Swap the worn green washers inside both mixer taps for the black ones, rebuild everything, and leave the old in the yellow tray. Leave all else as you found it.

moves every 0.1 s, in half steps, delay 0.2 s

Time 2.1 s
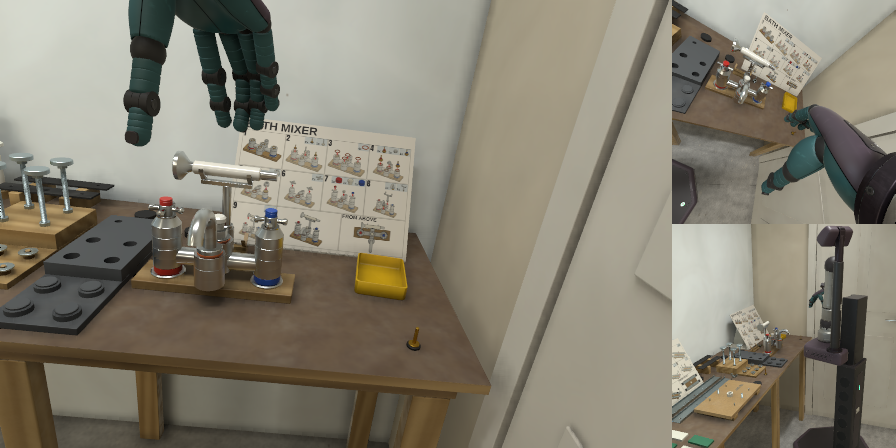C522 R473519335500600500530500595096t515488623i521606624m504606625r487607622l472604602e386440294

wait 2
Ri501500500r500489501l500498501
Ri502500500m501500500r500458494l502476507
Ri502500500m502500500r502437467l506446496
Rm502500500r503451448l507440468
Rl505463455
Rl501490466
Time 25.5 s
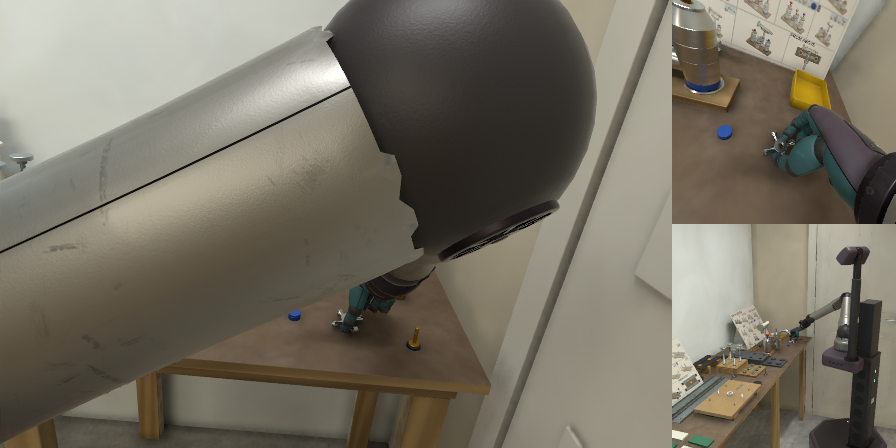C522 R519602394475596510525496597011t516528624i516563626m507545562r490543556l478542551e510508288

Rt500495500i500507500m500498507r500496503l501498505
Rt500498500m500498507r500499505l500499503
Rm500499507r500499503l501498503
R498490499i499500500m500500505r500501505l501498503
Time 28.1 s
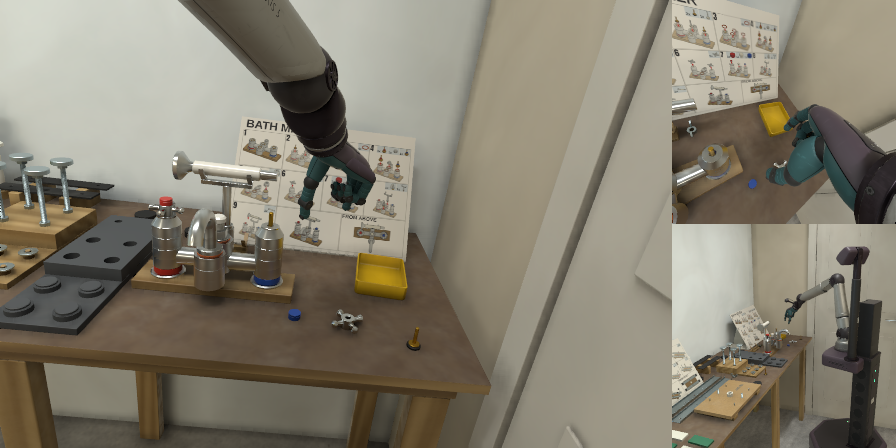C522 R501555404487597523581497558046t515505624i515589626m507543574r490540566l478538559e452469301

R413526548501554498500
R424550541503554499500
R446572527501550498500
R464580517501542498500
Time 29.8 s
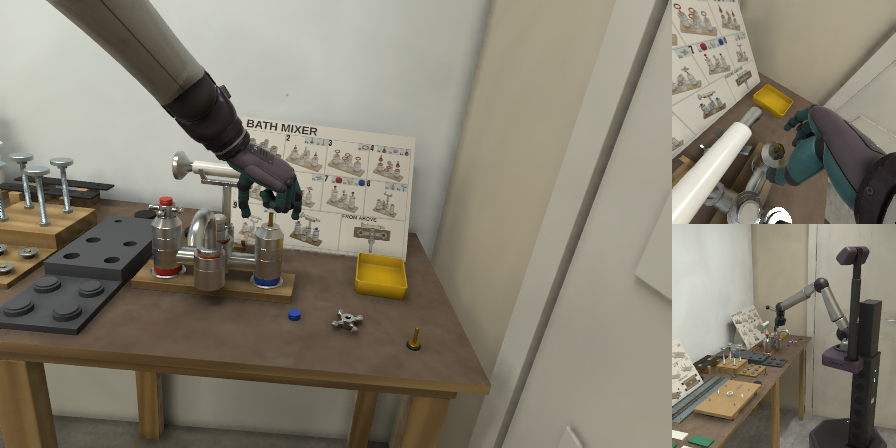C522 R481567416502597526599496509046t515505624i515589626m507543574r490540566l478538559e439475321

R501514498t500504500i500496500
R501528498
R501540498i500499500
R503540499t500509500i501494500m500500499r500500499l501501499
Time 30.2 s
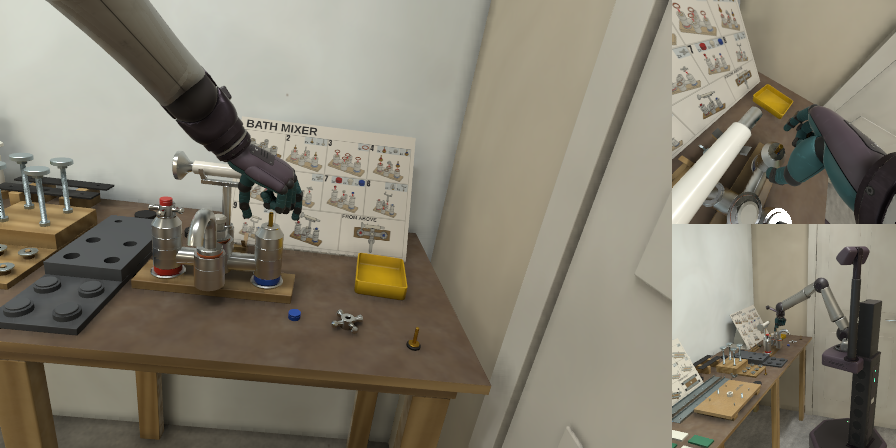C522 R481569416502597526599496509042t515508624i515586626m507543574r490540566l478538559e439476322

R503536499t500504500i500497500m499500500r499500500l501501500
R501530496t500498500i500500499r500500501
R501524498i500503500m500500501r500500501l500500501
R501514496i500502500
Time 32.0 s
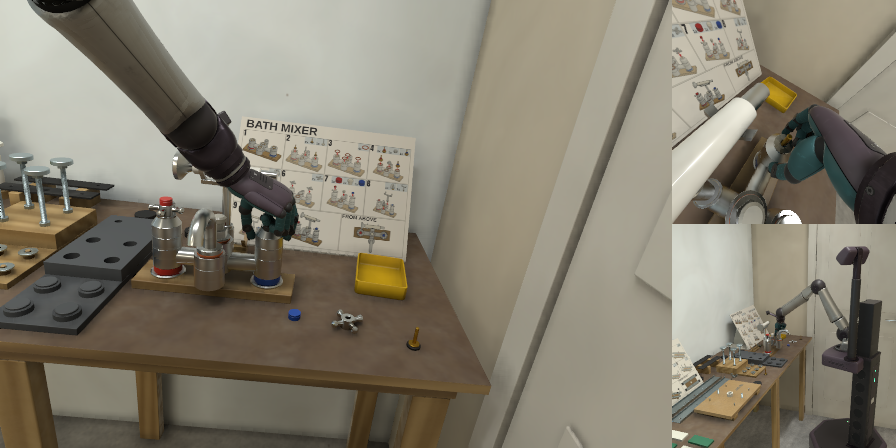C522 R481577416502597526599496509030t515514624i515576625m506543574r490540566l479539559e438478326

R501494498t501515498m500500497r500500497
R501476498t501516498i502484497m500500497r500500497l501501498
R501454498m500500497r500500497l501500498
R501434498m500500497r500500497l500500498
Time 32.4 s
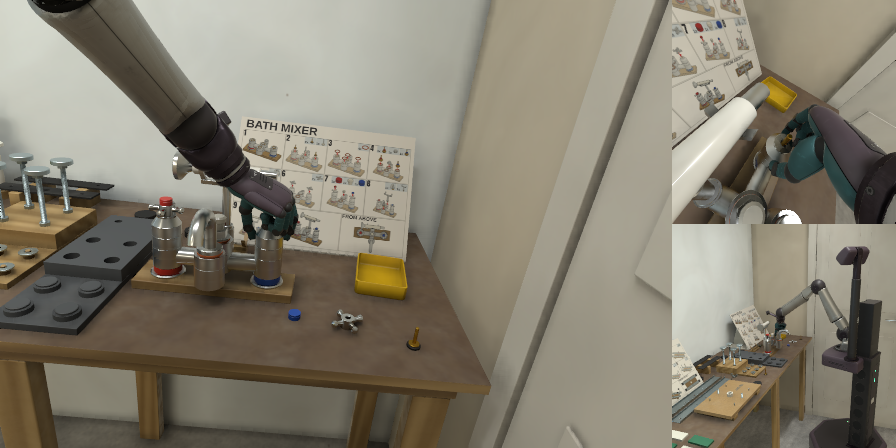C522 R481576416502597526599496509028t515516624i516575625m506543570r490540562l479540556e438478325

R501424496m500500497r500500497l500500498e513480464
R501422498
R505422498m500500497r500501497l500501498
R523426495499500502500
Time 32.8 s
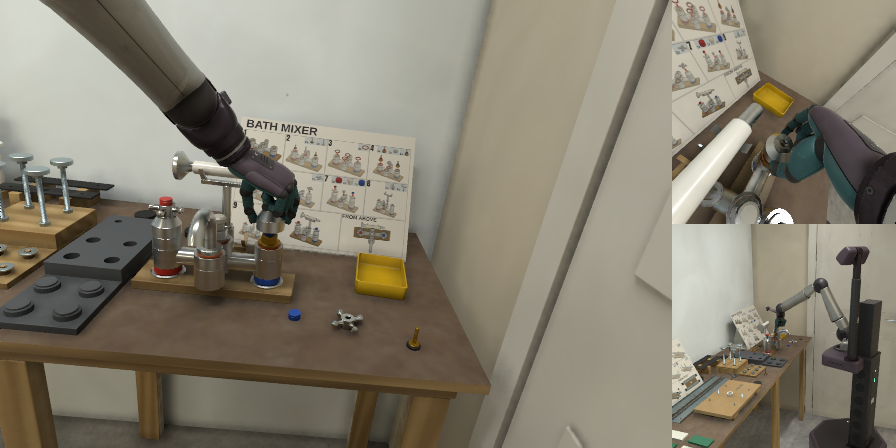C522 R481566416502596526599495509028t515516624i516574625m506543566r490540559l479540553e440475320

R546436495
R573478492m500501498r500501499l500501499
R592524492
R594570491500502500500
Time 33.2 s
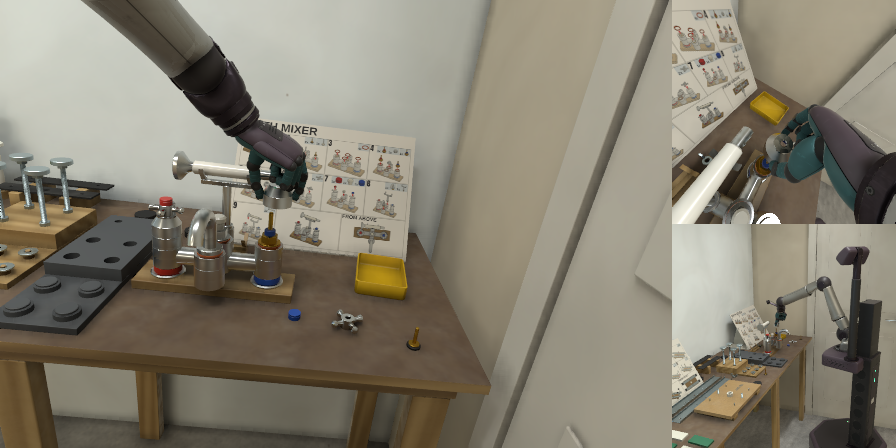C522 R486556416501597526599496509028t515516624i516574625m506544564r490541557l478541552e442473317

R590598492m500501500r499501499
R580614490
R571622491502502501500
R562626492
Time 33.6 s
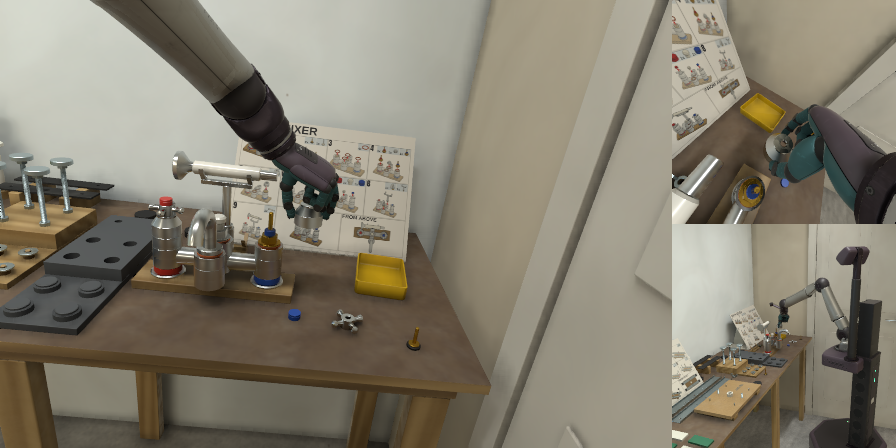C522 R500569415501597526600496509028t515516624i516574625m506545563r490542556l478542551e447478323

R553626493502504501500e523556567
R539616493e516556563
R525600494501502498500e508552556
R512578496
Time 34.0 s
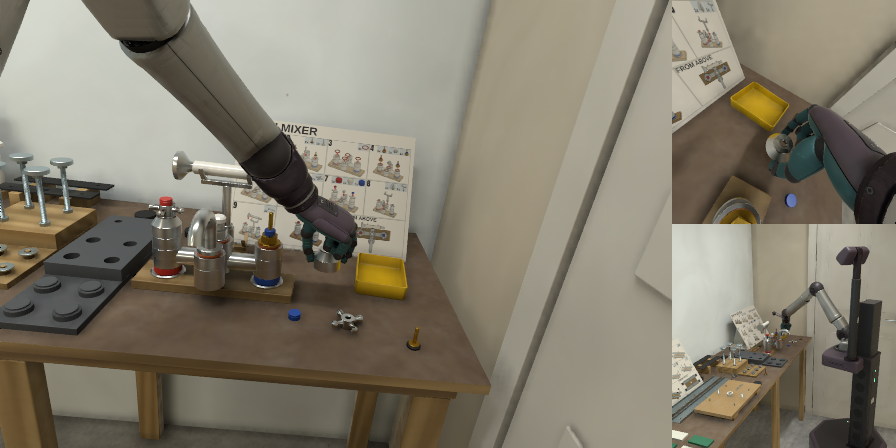C522 R509589414501597526600497507028t515516624i516574625m506545563r490542556l478542551e450486334

R506556496
R503534497
hold
hold
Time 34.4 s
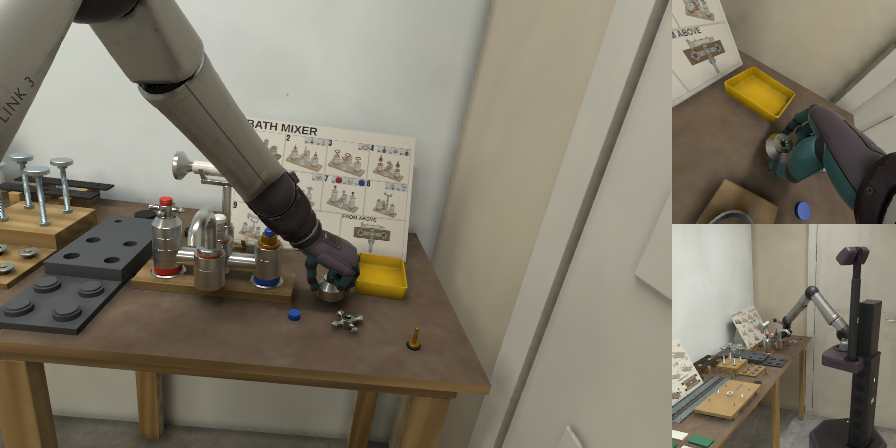C522 R511600414502597526600496507028t515516624i516574625m506545563r490542556l478542551e450491339

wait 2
Rt501508499i501492499
Rt499500500i500499500
R499500497t500498500i500502500
Rt500496500i500504500
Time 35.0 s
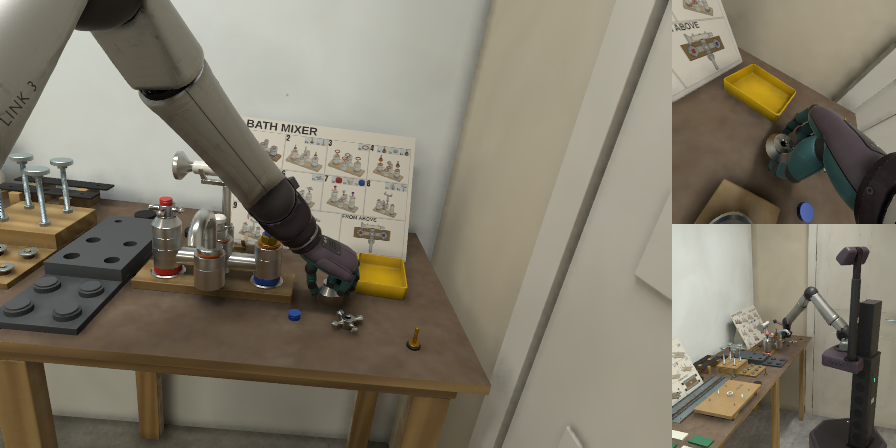C522 R511601414502597526600496507030t515515624i516575625m506545563r490542556l478542551e450492340

Rt500492500i500509500m500499503r500499502l500499501
Rt500494500i500509500m500499507r501497503l500499504
R501498498i500505500m500498507r500499506l500499503
Rm500500506r500500504l501499505
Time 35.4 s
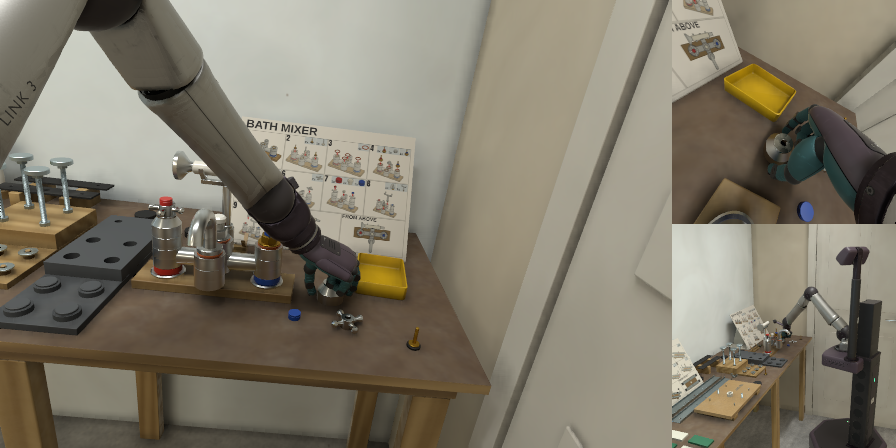C522 R511601414502597526600496507040t515509624i516584625m506544566r490541558l478541553e450492340

R501478498i499500500m500500504r500499503l501499504
R501446498m500500503r500500502l501499504
R494406498502504501500m500500502r500500502l500500502
R485378499502514501500r500500502
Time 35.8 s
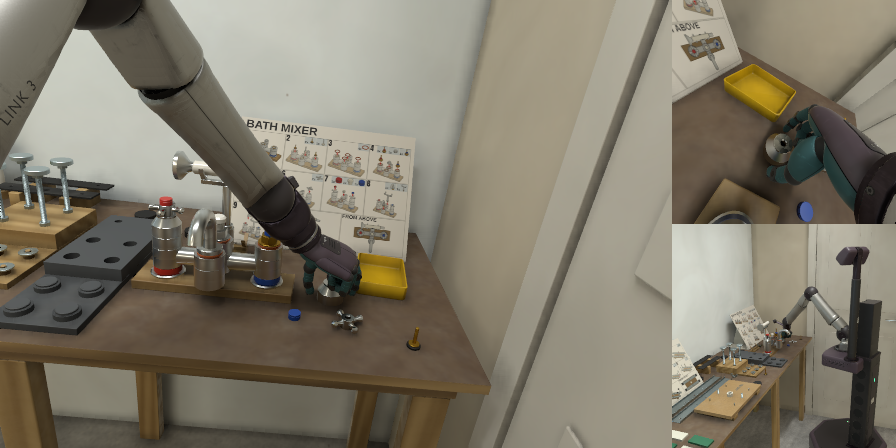C522 R511598414502597526600496507042t515508624i515585625m506543573r490539563l479539558e450491339

R475360500502522501500r500500502l500500501
R464354500502532501500
R453356500504538501500e471462456
R440362502504542499500t500501500e467470467
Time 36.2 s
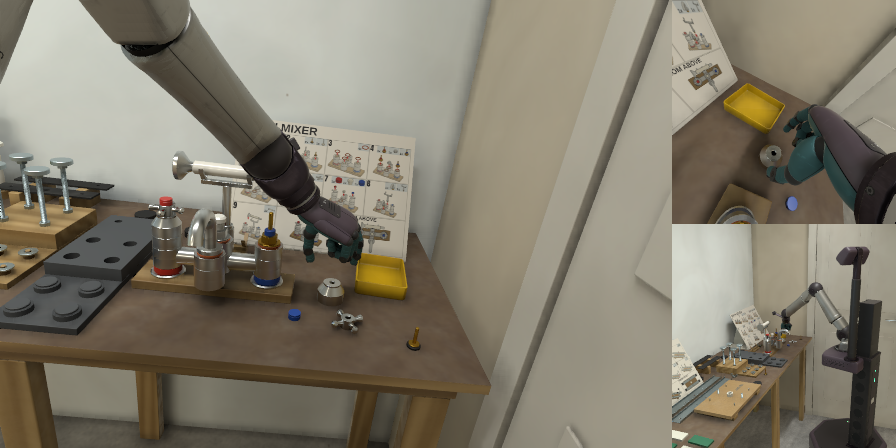C522 R508579414505596527600496498042t515508624i515585625m506544574r490540565l478539560e448482330

R420390504504542499500r500500501
R392432506504542499500
R377478507503540499500
R381514507503536499500
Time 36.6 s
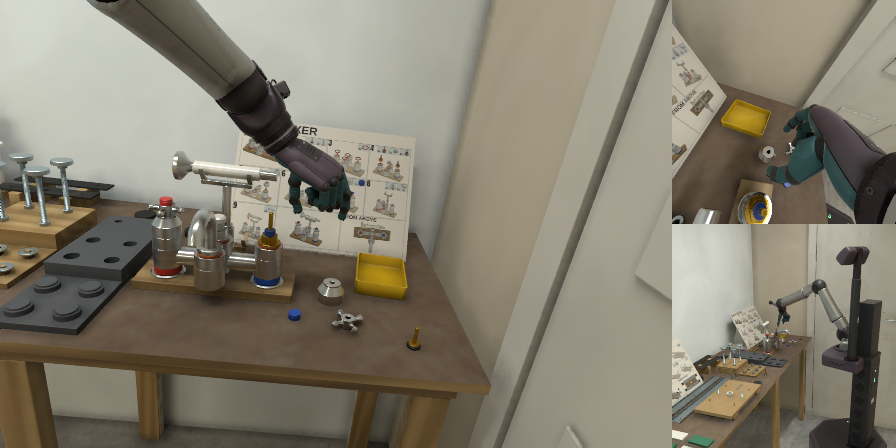C522 R497560415511595528597496476041t515508624i515585625m506544574r490540566l478539560e442478326

R408528503503528499500
R446522502
hold
R494502498
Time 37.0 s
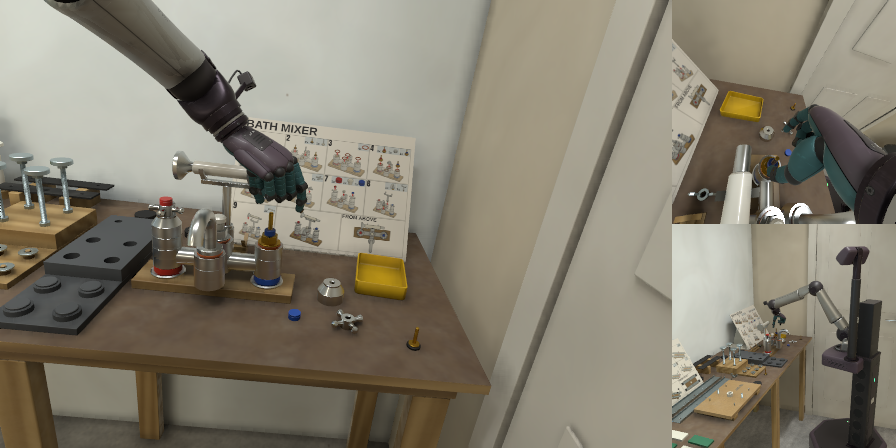C522 R481563416516595527591496460041t515508624i515585625m506544574r490540566l479539560e435481330

R499500497
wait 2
R501516498500508500500t500511500i500489500
R501532498500516500500t500504500i501496500r500500499
R499548497500522500500t500502500i501497500r500501500
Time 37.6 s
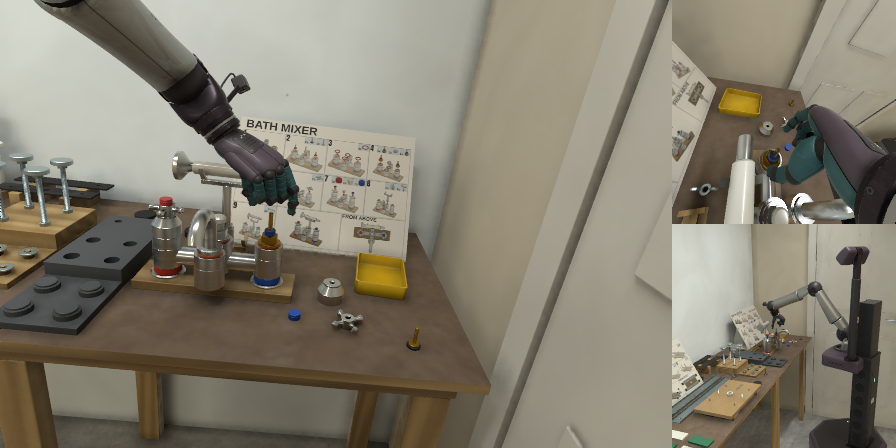C522 R481563416516595527591496459040t515509624i515585625m506544574r490540566l479539560e434481330

R498552499500524500500t500502500i500495500
R499552497500522500500i500495500
R501546498500520500500t500504500i500495500
R501538498500518500500t500504500
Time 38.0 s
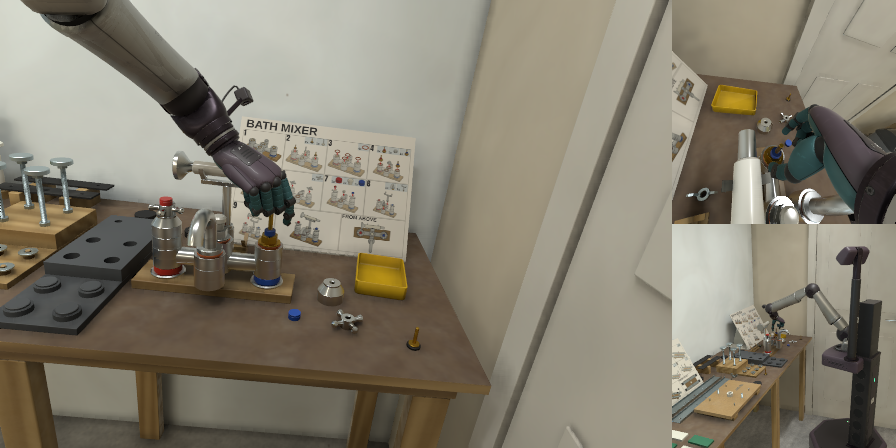C522 R480570416519595525586496449030t515515624i515576626m506544574r490541566l479539560e433486336

R501530498500514500500t500505499i500494499r500500499
R501520498500510500500t500502500i499500500r500499500
R501512498500506500500i500501500
R501506498
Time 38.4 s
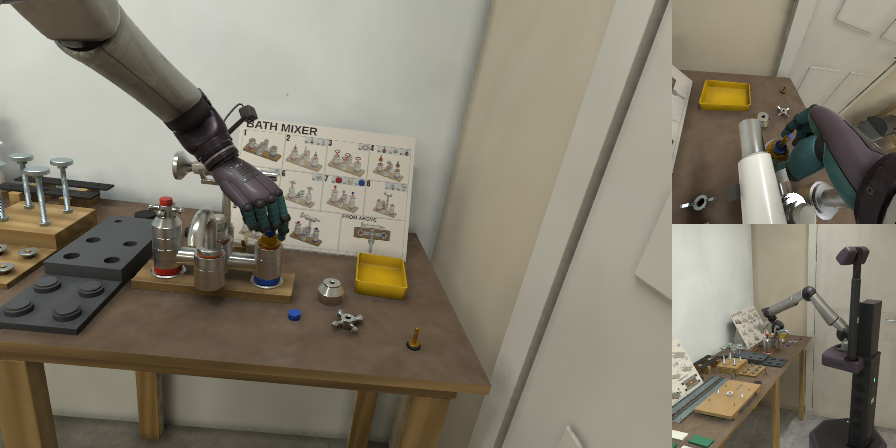C522 R480576416522595523581496441022t515520624i515571625m506544574r490541566l479539560e433490340

Ri500501500
hold
hold
Rt500505500i500495500
